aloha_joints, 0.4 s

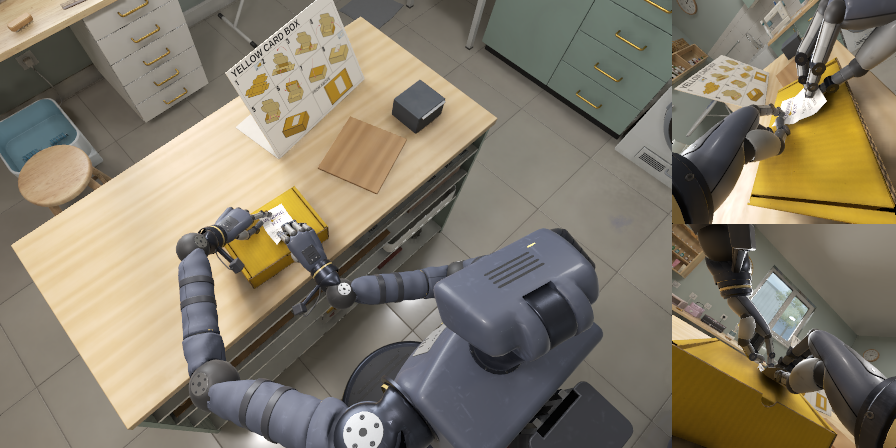R joints 18 1 -58 93 107 62 -101, 564 52 967, 85 -4 -53, 53 -2 85, 0, tips 15 40 124, 21 51 126, 4 52 126, -12 51 121, -27 49 110. L joints 63 30 -67 61 109 -55 -63, 643 102 926, 6 -24 -97, -27 93 -24, 0, tips 32 -78 95, 29 -112 121, 5 -40 64, -10 -38 59, -22 -37 55. Torso joints 749. Base. Camera 100 260 2025, 34 -28 -90, -66 -75 -1
[1.093, 0.522, -1.170, 1.065, 1.911, -0.956, -1.096, 0.00, 0.032, -0.078, 0.095, 0.029, -0.112, 0.121, 0.005, -0.040, 0.064, -0.010, -0.038, 0.059, -0.022, -0.037, 0.055, 0.316, 0.023, -1.004, 1.625, 1.865, 1.074, -1.761, 0.00, 0.015, 0.040, 0.124, 0.021, 0.051, 0.126, 0.004, 0.052, 0.126, -0.012, 0.051, 0.121, -0.027, 0.049, 0.110, 0.749, 0.000, 0.000, 0.000]

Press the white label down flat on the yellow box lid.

[1.097, 0.514, -1.184, 1.058, 1.894, -0.955, -1.085, 0.00, 0.032, -0.078, 0.095, 0.028, -0.110, 0.120, 0.005, -0.039, 0.064, -0.010, -0.038, 0.059, -0.021, -0.038, 0.055, 0.316, 0.024, -1.003, 1.628, 1.869, 1.073, -1.764, 0.00, 0.018, 0.048, 0.121, 0.020, 0.043, 0.122, 0.004, 0.051, 0.125, -0.012, 0.052, 0.121, -0.027, 0.049, 0.110, 0.749, 0.000, 0.000, -0.001]
